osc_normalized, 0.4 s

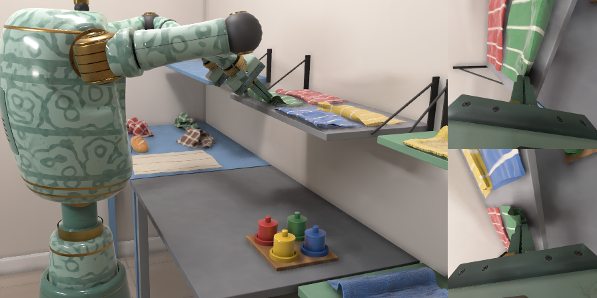R 542 -76 1167, 74 -2 -67, -67 5 -74, 2. L 548 94 1168, 75 -5 -66, -66 2 -75, 2. Base. Camera -147 -1399 1408, 37 89 -26, 92 -38 1

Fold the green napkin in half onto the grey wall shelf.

[-0.011, 0.000, -0.023, 0.000, 0.008, -0.001, 1.00, -0.004, 0.000, -0.020, 0.001, 0.015, 0.000, 1.00, 0.000, 0.000, 0.000]
